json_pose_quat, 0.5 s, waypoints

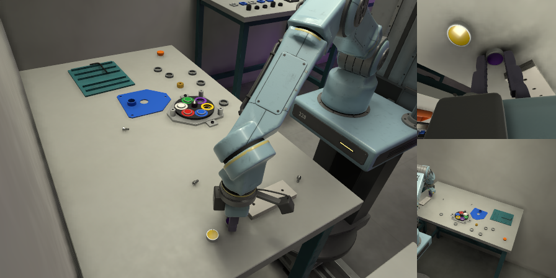R 654 212 17, 0 0 -100, -50 -87 0, 23. Base. Camera 924 502 543, -44 -65 -62, -85 52 6
{"arm": {"position": [0.654, 0.212, 0.017], "rotation": [0.001, -0.966, 0.258, 0.002], "gripper": 0.023}, "base": [0.000, 0.000, 0.000]}

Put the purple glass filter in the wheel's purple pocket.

{"arm": {"position": [0.631, 0.155, 0.057], "rotation": [-0.004, -0.966, 0.257, 0.001], "gripper": 0.014}}
